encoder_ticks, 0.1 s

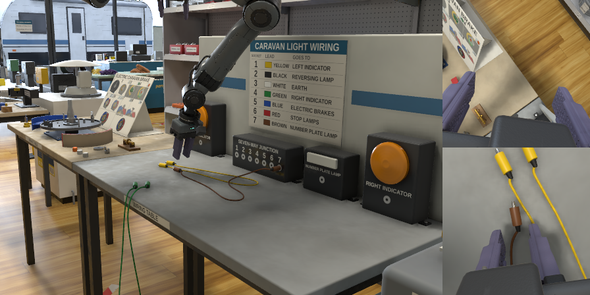R joints 47 40 -108 93 -24 -25 57, 332 -134 867, 13 29 -95, 92 -39 1, 30. L joints 65 -3 -24 52 5 -92 27, 777 151 1337, 46 22 -86, 28 -96 -10, 94. Torso joints 670. Base. Camera -988 -899 1229, 88 41 -22, 43 -90 1
2586,2502,820,3109,1779,1762,2699,30,2791,2016,1777,2637,2105,1002,2356,94,670,0,0,2048

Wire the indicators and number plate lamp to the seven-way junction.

2580,2491,821,3092,1784,1767,2695,20,2791,2017,1777,2637,2104,1002,2355,94,670,0,0,2048
